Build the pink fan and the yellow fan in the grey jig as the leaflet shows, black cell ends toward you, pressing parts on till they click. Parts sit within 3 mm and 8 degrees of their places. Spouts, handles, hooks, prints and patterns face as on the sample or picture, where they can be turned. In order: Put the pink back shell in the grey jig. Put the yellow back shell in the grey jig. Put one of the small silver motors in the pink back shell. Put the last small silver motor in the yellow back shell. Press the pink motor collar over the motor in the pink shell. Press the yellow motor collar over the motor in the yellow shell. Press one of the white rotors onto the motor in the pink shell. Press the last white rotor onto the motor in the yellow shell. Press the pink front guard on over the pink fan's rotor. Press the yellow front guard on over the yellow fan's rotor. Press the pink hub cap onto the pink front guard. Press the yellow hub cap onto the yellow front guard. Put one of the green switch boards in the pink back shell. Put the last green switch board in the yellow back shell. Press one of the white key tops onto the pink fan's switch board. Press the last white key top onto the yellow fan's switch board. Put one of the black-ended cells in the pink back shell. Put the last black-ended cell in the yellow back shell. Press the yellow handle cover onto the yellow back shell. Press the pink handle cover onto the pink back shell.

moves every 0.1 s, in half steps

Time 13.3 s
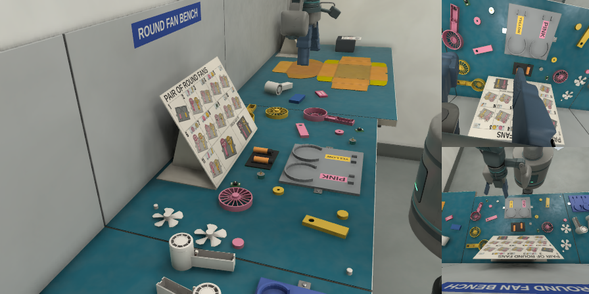C527 R558575519500600500452500412090e616456465

R501498497500500500460
R503496501500500500460
R507494505500500500460
R521492527498502501471
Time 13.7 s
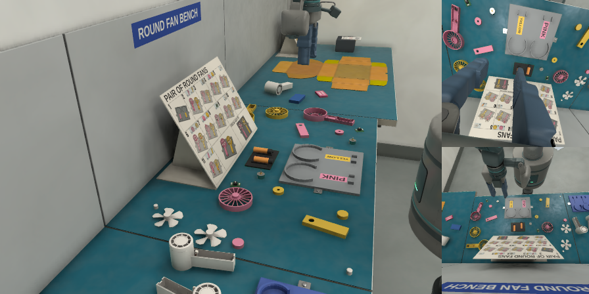C527 R559575520500600499452500412045e616456465

R541494555
R555502577496504502500
R559510584496504502500
R560518583497504504500
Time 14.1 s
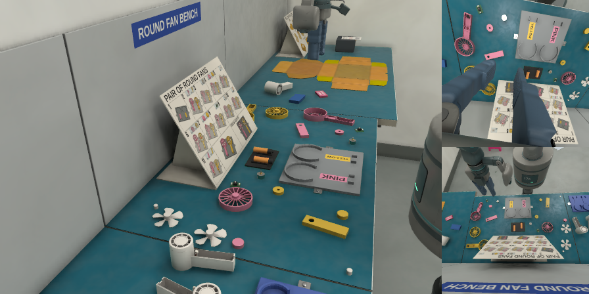C527 R570576536499600496450496413037e619458473

R560522581498504504500
R557528580
R554536577498502501500
R553544574498504501500
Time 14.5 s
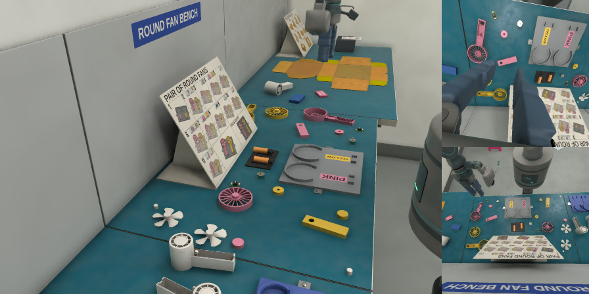C527 R581583554496600494448493415037e621464486

R552550572498504501500
R550558568498502501500
R546564563498502501500
R540572558501504502500
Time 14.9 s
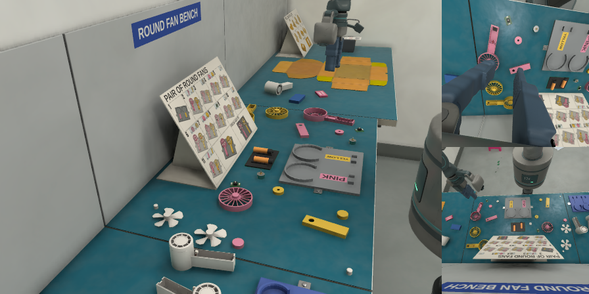C527 R591596568495599491447490416037e623474500

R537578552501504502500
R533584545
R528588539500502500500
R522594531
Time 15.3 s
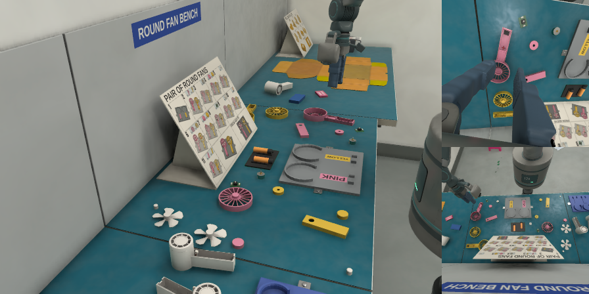C527 R598615578494599490445489417037e625488512

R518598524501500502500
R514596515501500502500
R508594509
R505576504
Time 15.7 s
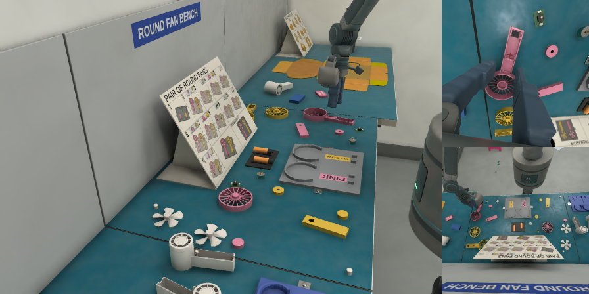C527 R600636581494599490445488417037e624503521

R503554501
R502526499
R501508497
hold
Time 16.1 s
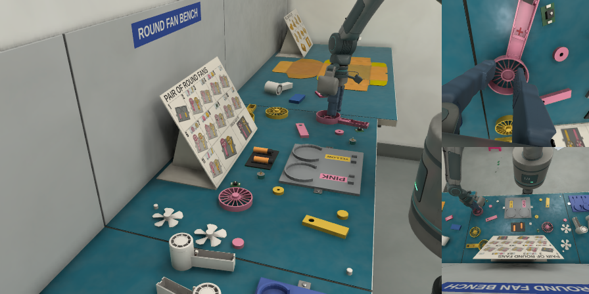C527 R600642582494599490445489417037e624508524

hold
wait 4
R501490497
R504484495
R514474488
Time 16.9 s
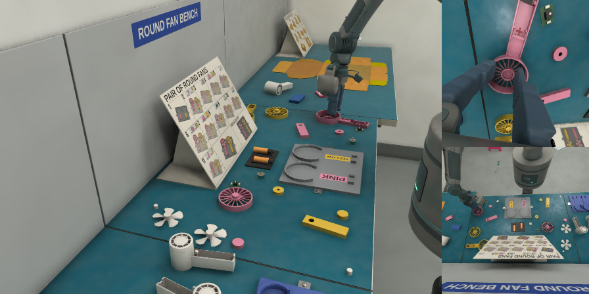C527 R600640581494599490445489417037e624507523

R527470480
R543484467
R550504460500498500500
R539516468
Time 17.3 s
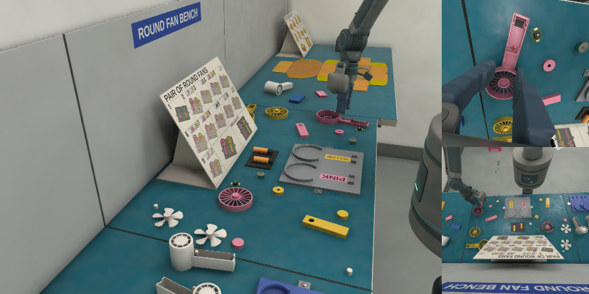C527 R608638576494599491446489417037e628501521

R522514483
hold
R502500496
hold
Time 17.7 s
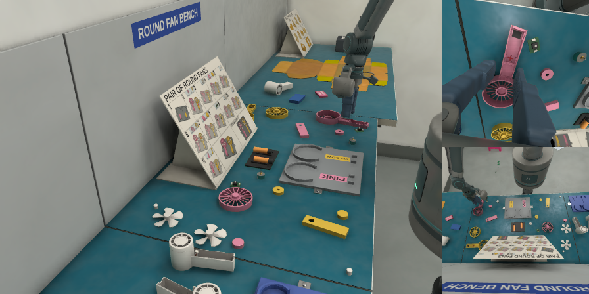C527 R611640574494599490446489417037e629501522

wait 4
R501498497
R500508496
R498518494
R498520494
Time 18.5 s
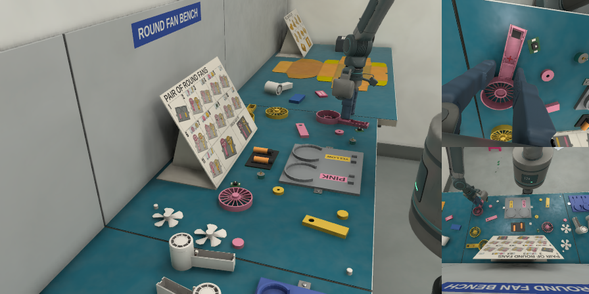C527 R611642573494599490446489417037e629502522

R500518496
R501516497
R501514497
R501512497
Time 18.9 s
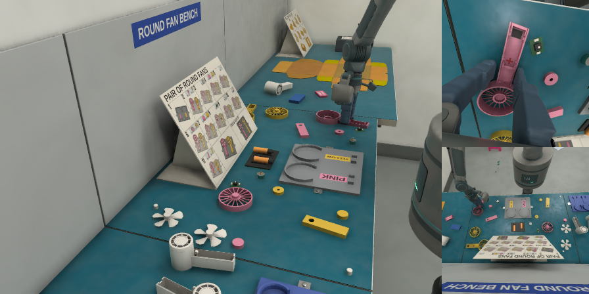C527 R611646573494599490446489417037e629505524

R501510497
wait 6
R501498497
R501500497
hold
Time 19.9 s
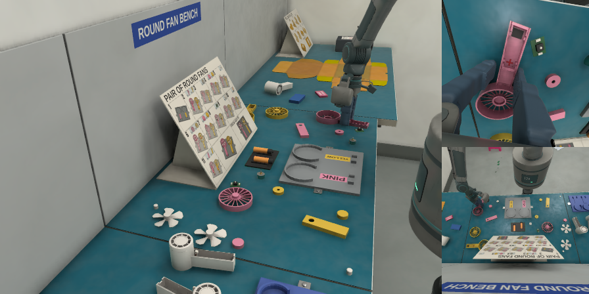C527 R611648573494599491446489417037e628506524

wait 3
R501498497
R501496497
R501494497
hold
hold
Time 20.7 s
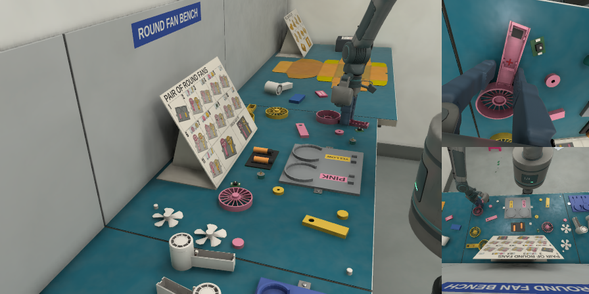C527 R611648573494599490446489417037e629506524

R501498497500500500487
hold
hold
hold
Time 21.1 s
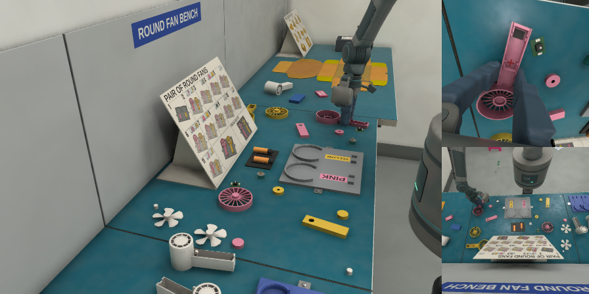C527 R611648573494599490446489417029e629506524

hold
R502496499
R502496499500500500495
hold
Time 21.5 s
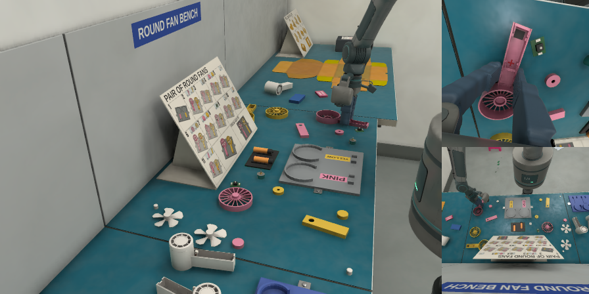C527 R611648573494599490446488417027e629506524

hold
R501496497
R501490497
R498482494
R495470484
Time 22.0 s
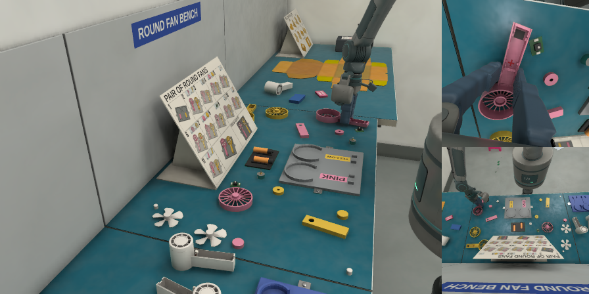C527 R610646573494599490446489417027e629505524

R488460467500498500500
R477458441500496500500
R467466417500494500500
R462476404498492501500
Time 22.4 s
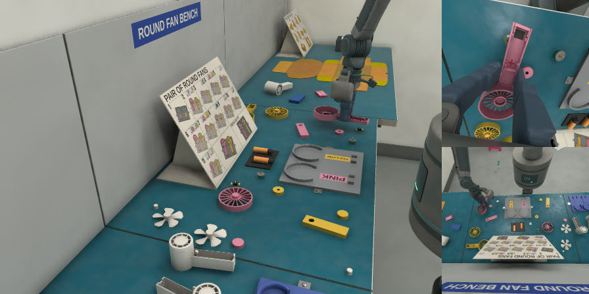C527 R605639560494599491449489415027e625495517

R460482403498492501500
R461486402498494501500
R460488401498494501500
R458490400498494501500
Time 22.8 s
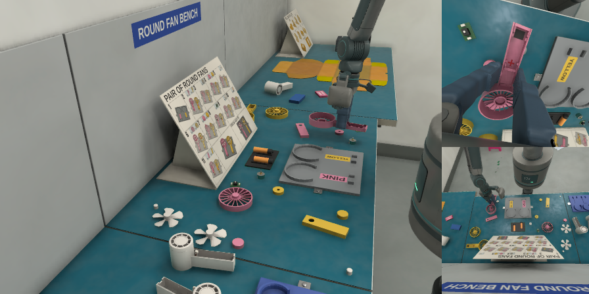C527 R597636539495599490453489412027e618486509

R459492402498494501500
R460494401496494502500
R461494401496492502500
R460496401498492501500
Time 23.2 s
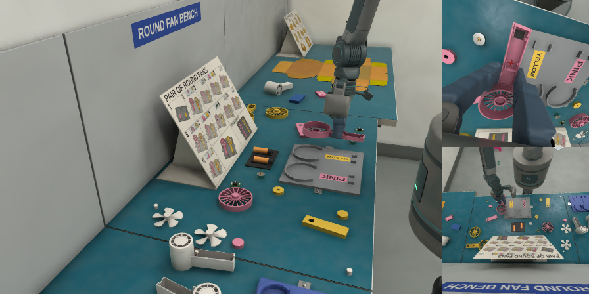C527 R588635519495599489458488410027e610481500

R460498402498494501500
R459500402498494501500
R459500402498494501500
R460502402499494503500
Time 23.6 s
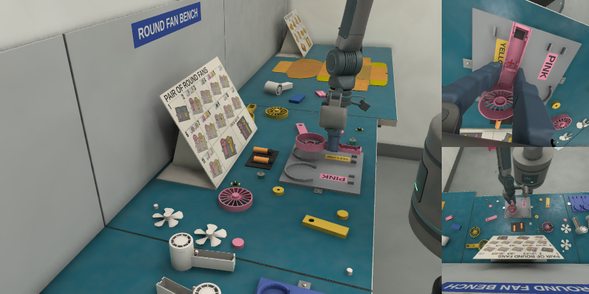C527 R579636499496599488461488409027e600479491

R461504402499494503500
R461508406498494501500
R464510415498496501500
R475510441
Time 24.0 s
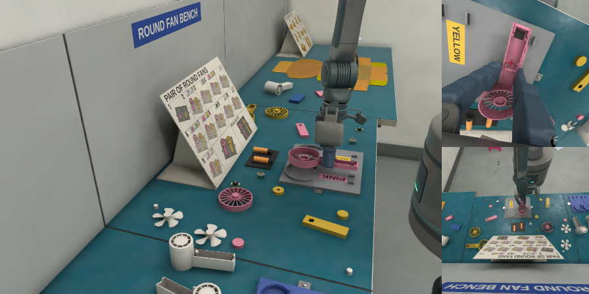C527 R572638480496599488465488407027e589480480

R485508467499498503500
R495504487
hold
hold
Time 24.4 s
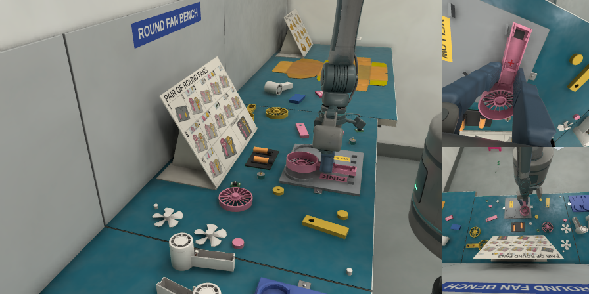C527 R571639478495599488465487407027e586481477

hold
hold
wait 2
R503502497
R507514495498500501500
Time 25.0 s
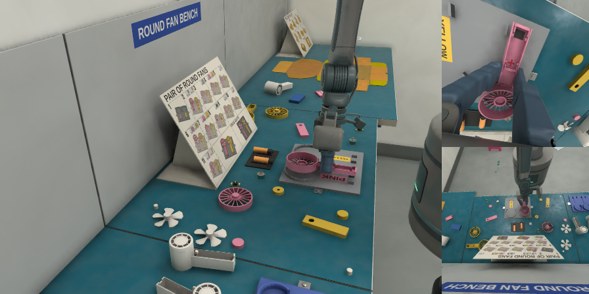C527 R571640478495599487466487407027e586481478

R511524496
R508522499
R504514499500498500500
R501510497
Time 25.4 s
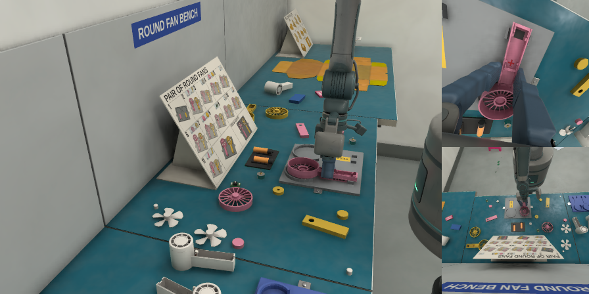C527 R572644477495599486466486407027e584485480

R501508497
R501506497
R502506499
hold
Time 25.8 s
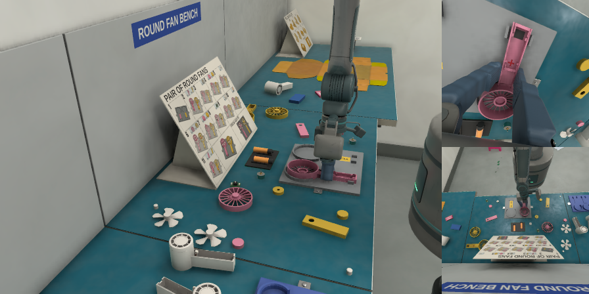C527 R572645477496599486466486407027e583486481

hold
R503500497500500500510
R503500497500500500505
hold
hold
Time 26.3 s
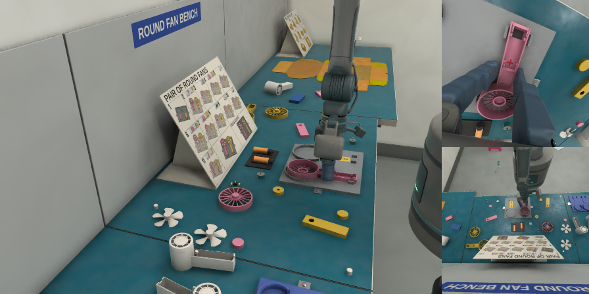C527 R572645477496599487466486407034e583486480

R503502501
R502496499
R502490499
R502474499
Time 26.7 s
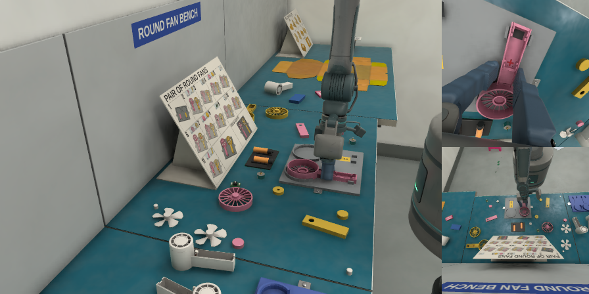C527 R572645477496599487466486407032e583486480

R502456499501498502500
R501444504501490502500
R501442510500476500500
R499444523500462500505
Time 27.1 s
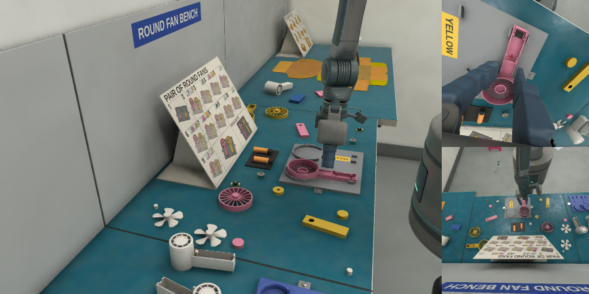C527 R571634479496599486474486404032e590477477

R496446540502438499500
R496452554502420498500
R494462562502412498500
R494472564502410498500
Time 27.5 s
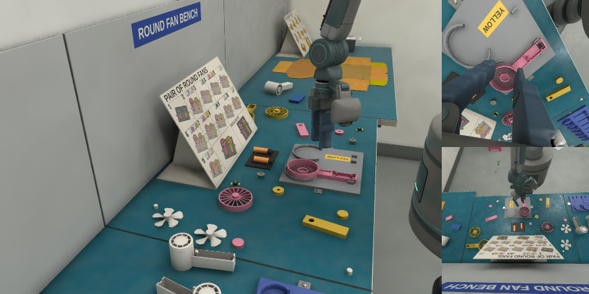C527 R570625487502599486517486402037e596472476

R493480564502410501500
R489488567504410502500
R488494571504412501500
R488498571503420500500
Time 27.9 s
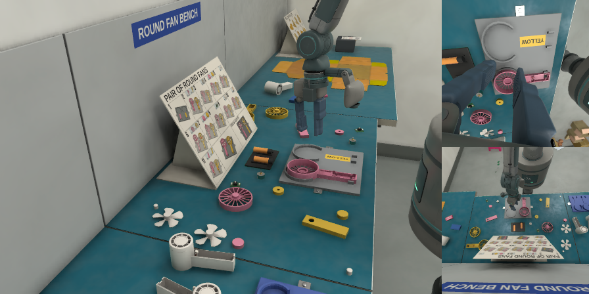C527 R568622504509599492579488440037e596474480

R490502566503438500500
R492506552503458501500
R495502528503480501500
R498500507
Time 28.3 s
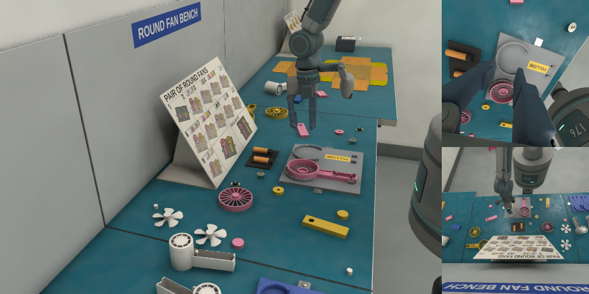C527 R566623515511599496594488469037e596477484

hold
hold
R499498498500500500500
hold
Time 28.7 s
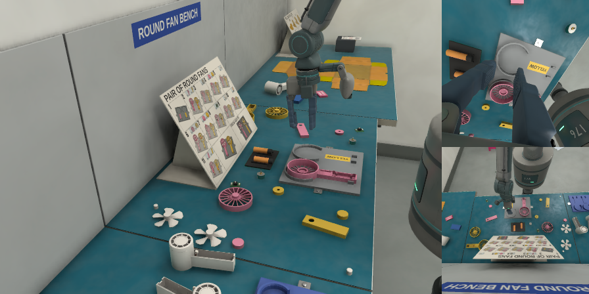C527 R565623515511599496594488469037e596477484

hold
R501496497
hold
R503494497
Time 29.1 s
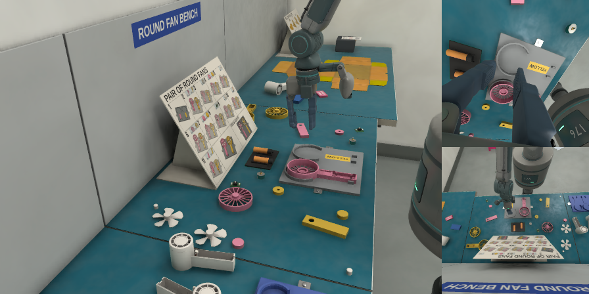C527 R565623515511599496594488469037e596477484

R503494495
hold
hold
hold
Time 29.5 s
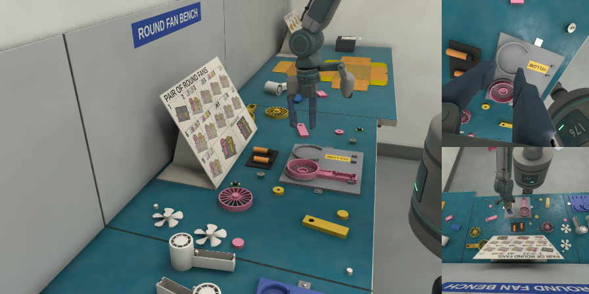C527 R566623515511599496594488469037e596477483

B501497500
B504488500
B508474500
B512461500
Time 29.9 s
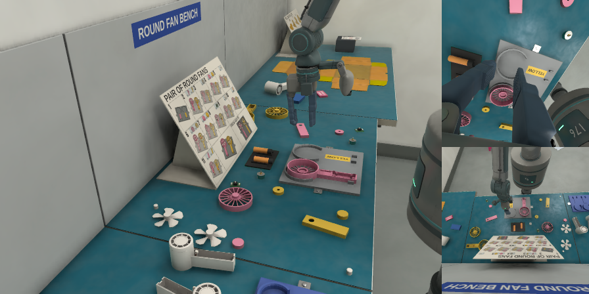C527 R567623521511599497594488469037e597477489

B515450500
B517444500
B518441500
B518444500
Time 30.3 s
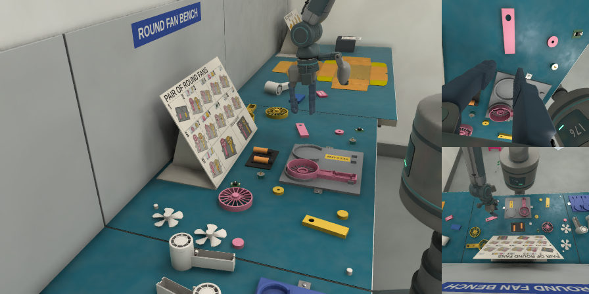C527 R572623546511599496594488469037e601477512

B516450500
B512460500
B508473500
B504488500
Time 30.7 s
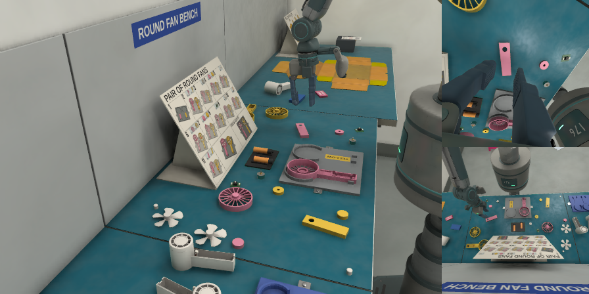C527 R575623562511599496594488469037e605476529

hold
hold
hold
hold
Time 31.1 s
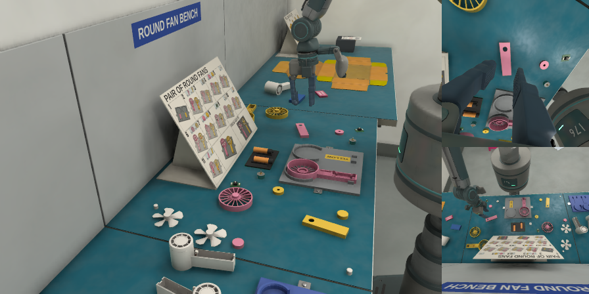C527 R574623561511599496594488469037e605477530

hold
hold
hold
R500496500
R495494504
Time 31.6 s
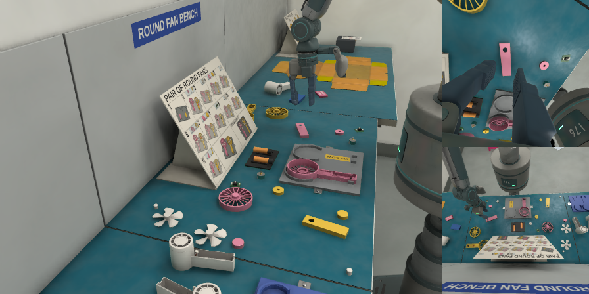C527 R574622561511599496594488469037e605477530

R479492519
R453490543
R430492564
R421498574
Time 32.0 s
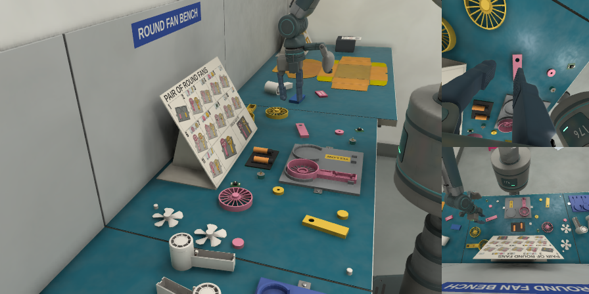C527 R565621570511599496594488469037e602481533

R421502574
R421506574
R421512574
R422518571
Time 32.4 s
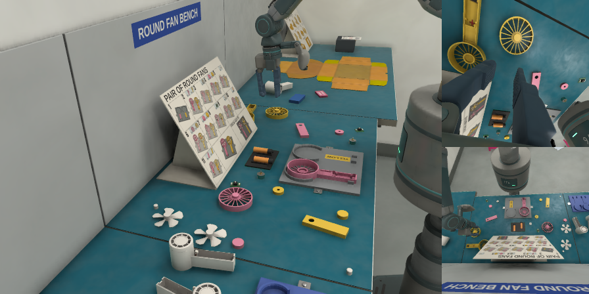C527 R548623586512599496594488469037e594496540

R425524568
R430530564
R439540558
R450552546
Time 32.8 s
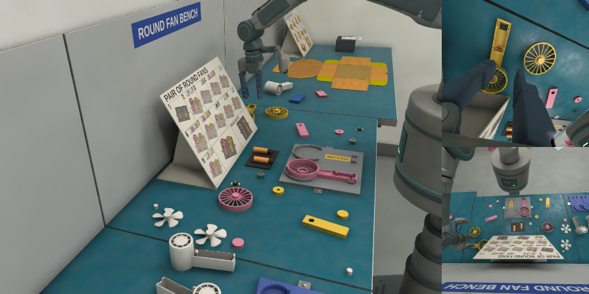C527 R532631601512599496594487469037e587517546

R464552533
R482542516
R495526504
R499510498
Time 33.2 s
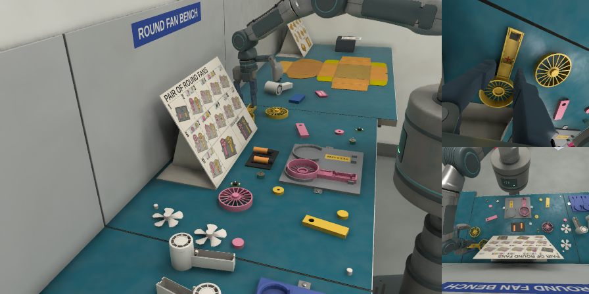C527 R528640604511599496594488469037e585533549

hold
R501498497
hold
hold
hold
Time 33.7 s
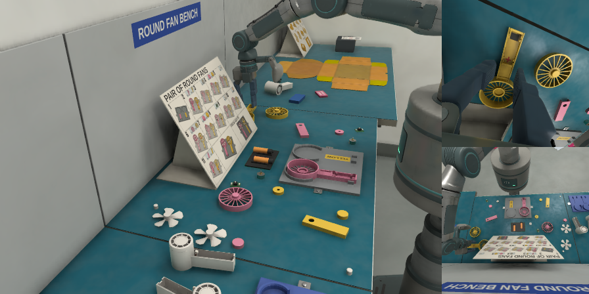C527 R528640604511599496594488469037e585533549

hold
R501502496500502500500
R498514492500504500500
R497522490500504500500
R499520492
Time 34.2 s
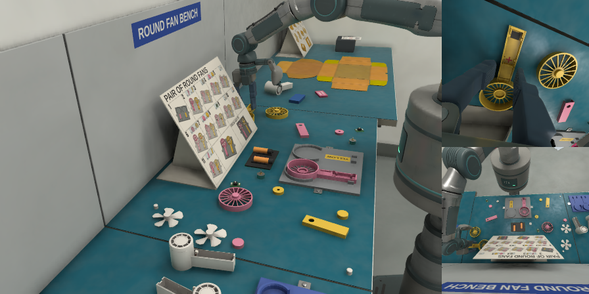C527 R528643604511599496594488467037e584536549

R501518496
R501516497
R501514497
R503508497
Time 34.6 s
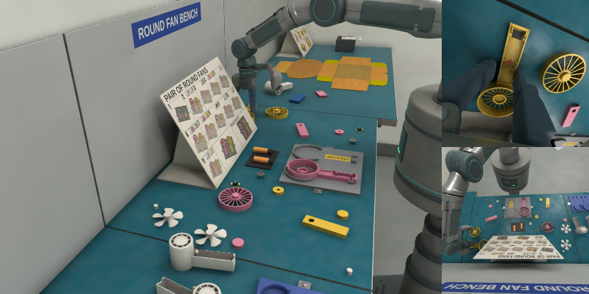C527 R528647603511599496594488467037e584539549

R503504497
hold
hold
hold
R501496496500500500487
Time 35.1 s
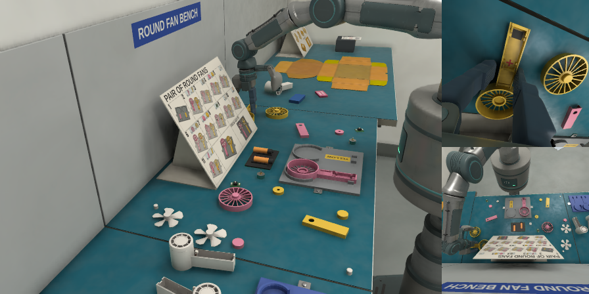C527 R528648603511599496594488467037e584540549

hold
hold
hold
hold
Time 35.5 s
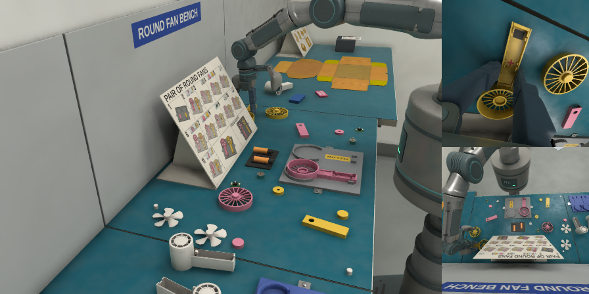C527 R528648603511599496594488467028e584540549

hold
R503498497503500501495
hold
R503498497500500500500
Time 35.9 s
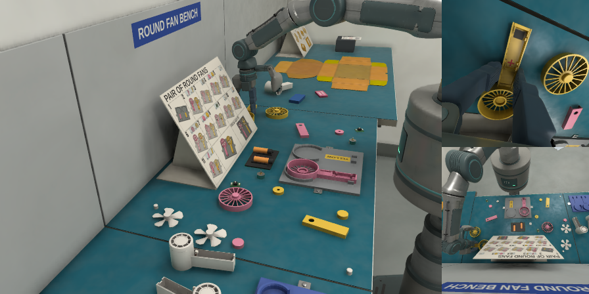C527 R528648603511599496594489467027e584539549

hold
R501496497
hold
R501494497
R501488497
